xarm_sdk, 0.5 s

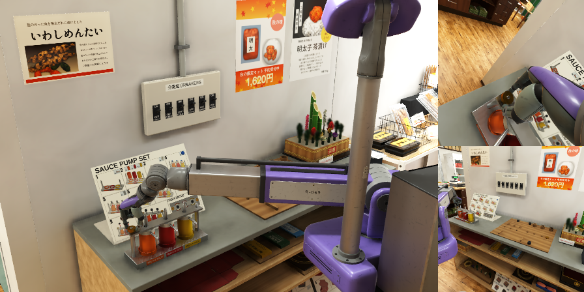R 435 690 142, 0 -1 -100, 74 67 -1, 11, tips 13 25 122, 15 69 123, 7 32 71, -8 28 66, -17 31 57. Base. Camera -859 898 925, 86 -35 -36, -38 -92 0
arm.set_servo_cartesian([434.6, 689.6, 141.7, -179.4, 0.6, 132.3])
arm.set_gripper_position(98)
arm.move_thumb(13.4, 24.6, 121.7)
arm.move_index(15.2, 69.0, 122.6)
arm.move_middle(6.7, 31.7, 71.1)
arm.move_ring(-8.0, 28.2, 65.5)
arm.move_little(-17.2, 30.8, 57.1)
base.move(0.0, 0.0, 0.0)

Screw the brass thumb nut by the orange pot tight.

arm.set_servo_cartesian([436.4, 690.8, 142.3, -179.6, -0.3, 189.7])
arm.set_gripper_position(133)
arm.move_thumb(14.4, 22.7, 121.7)
arm.move_index(15.3, 71.7, 122.6)
arm.move_middle(6.8, 33.9, 82.4)
arm.move_ring(-9.0, 30.6, 75.8)
arm.move_little(-17.6, 31.5, 69.2)
base.move(-0.1, -0.1, 0.0)
